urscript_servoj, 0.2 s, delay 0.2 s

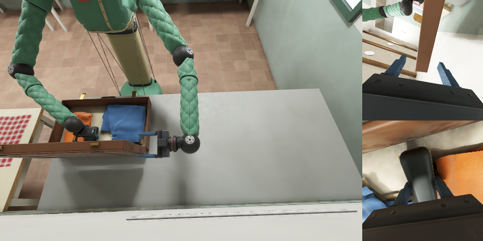R joints 54 28 -73 82 59 -84 50, 825 -98 838, 0 0 -100, 2 -100 0, 60. L joints 62 34 -44 46 142 -88 101, 1006 331 1202, 0 -100 -2, 99 0 -14, 81. Torso joints 856. Base. Camera 1229 511 1894, -44 -1 -90, 2 100 -2
servoj([0.9406, 0.4851, -1.2710, 1.4284, 1.0263, -1.4651, 0.8705]) # right
rq_move(117) # right
servoj([1.0822, 0.5916, -0.7675, 0.8079, 2.4772, -1.5390, 1.7597]) # left
rq_move(68) # left
set_torso([0.856])
set_base([0.000, 0.000, 0.0000])

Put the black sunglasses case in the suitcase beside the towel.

servoj([0.9378, 0.4816, -1.2737, 1.4224, 1.0187, -1.4587, 0.8732]) # right
rq_move(140) # right
servoj([1.0904, 0.5729, -0.7619, 0.7704, 2.4925, -1.5425, 1.8178]) # left
set_base([0.000, 0.000, -0.0003])
